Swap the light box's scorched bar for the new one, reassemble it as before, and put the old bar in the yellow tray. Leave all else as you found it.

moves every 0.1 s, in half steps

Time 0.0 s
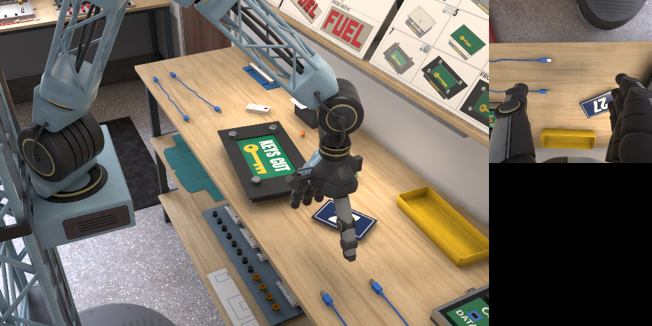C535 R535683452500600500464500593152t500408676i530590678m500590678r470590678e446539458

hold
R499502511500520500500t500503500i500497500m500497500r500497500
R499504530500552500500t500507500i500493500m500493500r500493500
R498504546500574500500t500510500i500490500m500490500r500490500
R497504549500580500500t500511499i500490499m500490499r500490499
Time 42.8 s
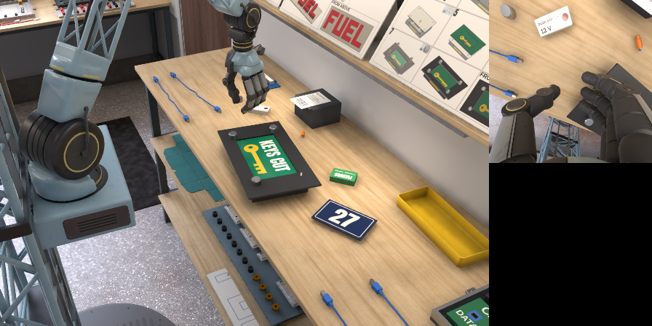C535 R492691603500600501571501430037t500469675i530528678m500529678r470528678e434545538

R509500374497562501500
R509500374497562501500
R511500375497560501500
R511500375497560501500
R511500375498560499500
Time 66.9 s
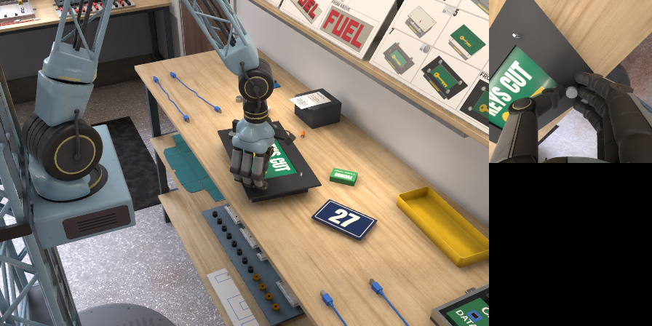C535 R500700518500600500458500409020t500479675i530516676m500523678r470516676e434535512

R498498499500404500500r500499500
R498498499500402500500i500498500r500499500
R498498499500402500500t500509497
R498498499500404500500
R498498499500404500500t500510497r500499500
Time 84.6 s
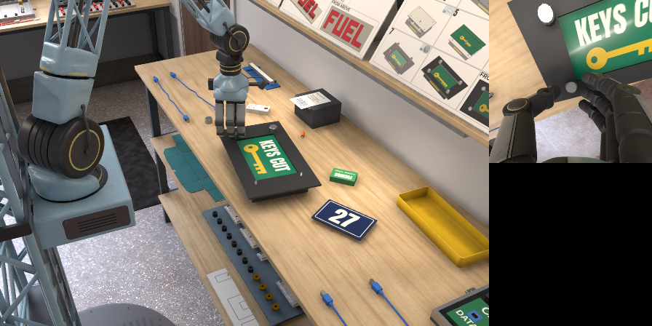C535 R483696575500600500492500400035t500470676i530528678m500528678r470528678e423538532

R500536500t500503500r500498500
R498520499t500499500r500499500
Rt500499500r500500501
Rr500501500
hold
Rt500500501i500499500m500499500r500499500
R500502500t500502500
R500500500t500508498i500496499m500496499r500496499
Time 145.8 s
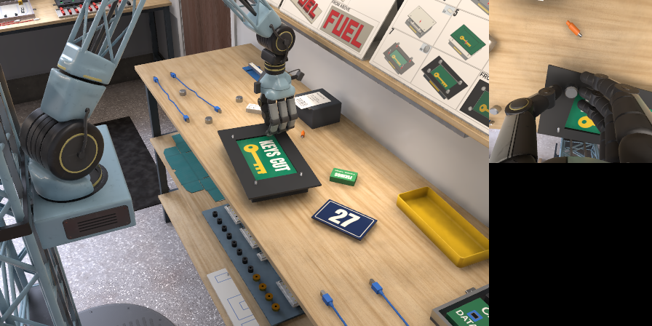C535 R514699584500600500538500408031t500472676i530526678m500526678r470526678e444549539

R500500500500596500500t500506500i500495500m500495500r500496500
R503500499500594500500m500495500r500496500e480506528
R501500498498566499500t500505500i500495500m500499500r500496500
R500500500498528499500i500496500r500496500
Rt500504499i500499500m500497499r500499500
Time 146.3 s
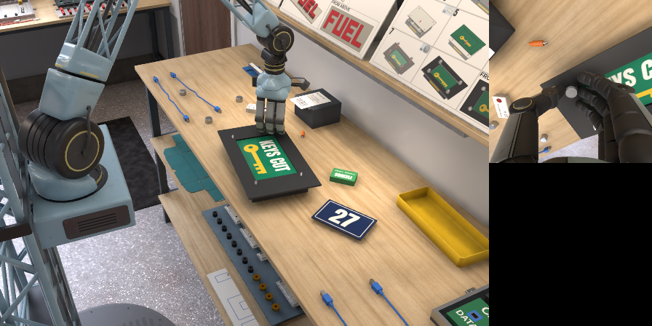C535 R514699584500600500473500404024t500477676i530521678m500524679r470522678e439551546

Rt500508497i500498499m500493498r500498499
R500500500500498500500t500512495i500496498m500491497r500496498
R500500500500470500500
R498500499500432500500t500512496i500496499m500490497r500496499
R499498497500410500500t500511496m500489497
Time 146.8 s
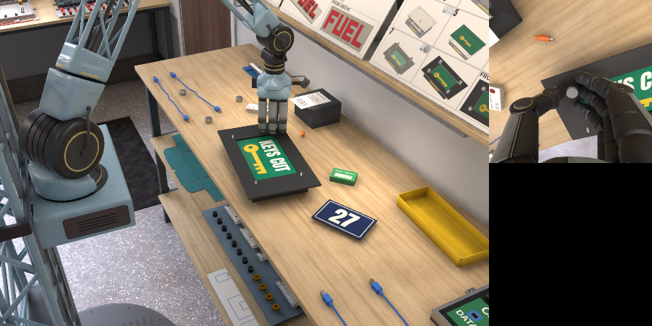C535 R514700584500600500497500400021t500480675i530516676m500524678r470517676e441550544

R499498497500404500500
R499498497502402501500
R499498497502404501500t500510496
R499498497500404500500
R499498497500404500500t500509497i500501500m500490497r500501500
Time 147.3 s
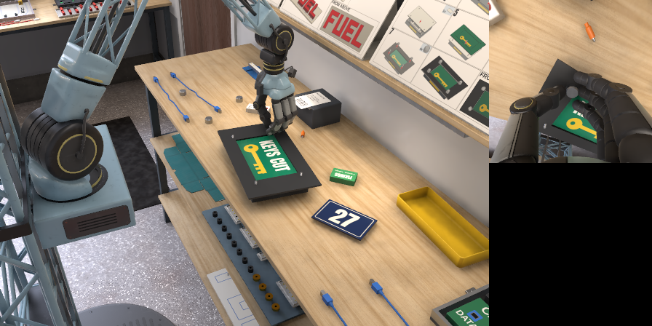C535 R514700584500600499577500436021t500480675i530514676m500524678r470515676e447549535

R501498498502404501500
R501498498502404501500m500489497
R501500498500404500500
R501500498500404500500e530502461
R501498498502404501500
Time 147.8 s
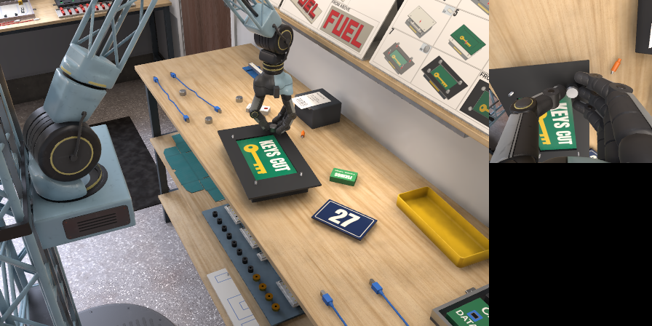C535 R514700583500600499598500522021t500480675i530515676m500524678r470516676e455549526

R503498499502404501500
R503500499502404501500
R503498499500404500500
R502498501500404500500
R502500501500404500500
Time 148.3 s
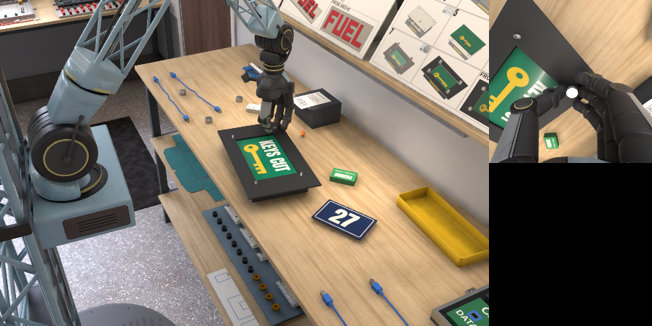C535 R514699583500600499542501591021t500480676i530515676m500524679r470516676e462550517

R502500501502404501500
R502498501502404501500
R502498501500406500500
R499500502500406500500
R499500502500404500500
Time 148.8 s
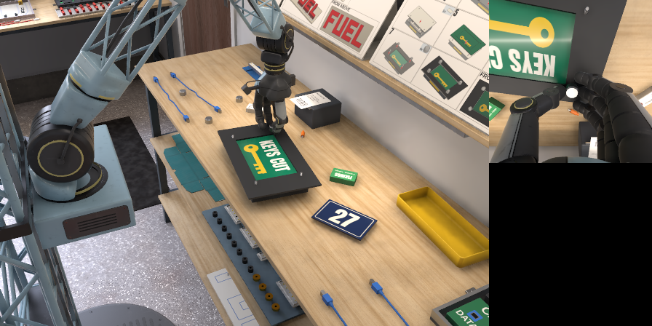C535 R515699583500600500463500593021t500480676i530515676m500524679r470516676e470554508

R499498502500404500500t500508497m500490497
R499500502500404500500e535524459
R499500502500404500500
R500498500500404500500
R497500501500404500500
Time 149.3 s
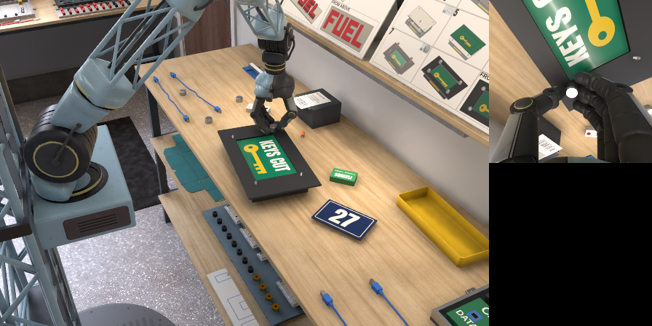C535 R515699583500600500402501519021t500480676i530515676m500524679r470516676e479560498

R497500501500404500500
R497500501500408500500t500508497m500492497
R498500499499440502500t500503499m500496499
R498500499499482502500t500499500m500501500
R498500499500514500500i500501500r500501500
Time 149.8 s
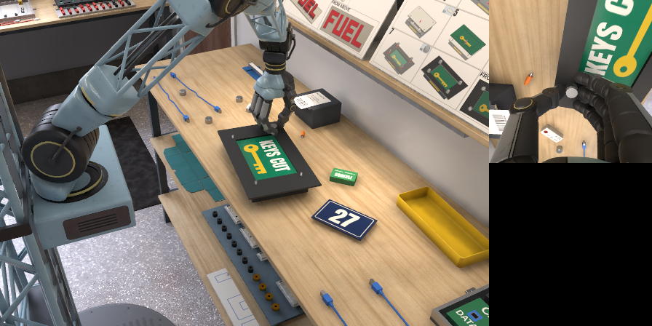C535 R515699584500600500410500457022t500479676i530515676m500524679r470516676e485565493

R499498497500534500500t500499500i500502500m500501500r500502500
R499500497500558500500t500499500m500501500
R499500497500582500500t500498500i500503500m500502500r500503500
R498498499500594500500t500494500i500506501m500504500r500505501
R498500499500596500500t500494499i500507501m500502499r500506501
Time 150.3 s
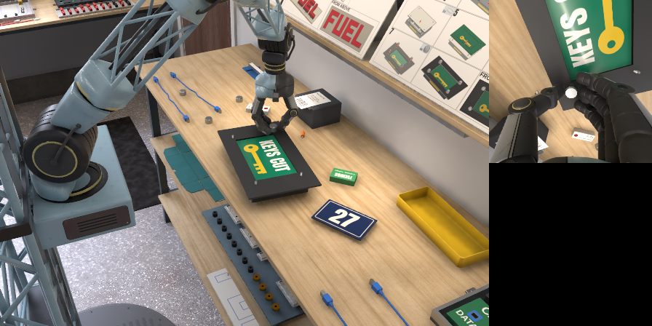C535 R515699583500600500401500516028t500476676i530519676m500527679r470519676e479560499

R499500497500596500500i500506501m500500499r500506501e473478529
R498498499500596500500t500498500i500504501r500504501
R498498499500596500500i500503501m500499500
R498500499500596500500m500499500
R498500499500596500500
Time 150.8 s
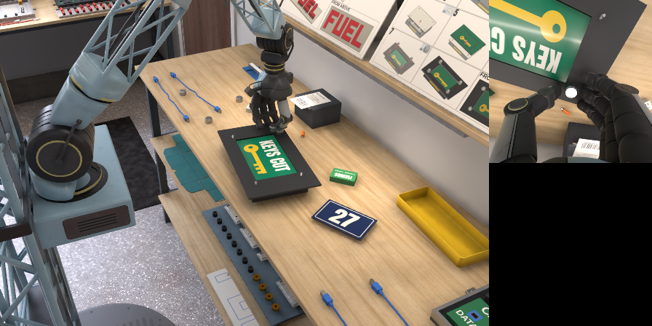C535 R514699583500600500453500588032t500471676i530525678m500527678r470525678e470554507

R498500499500596500500
R499500502500596500500r500501500
R499500502500596500500
R500498500500596500500
R497498501500596500500
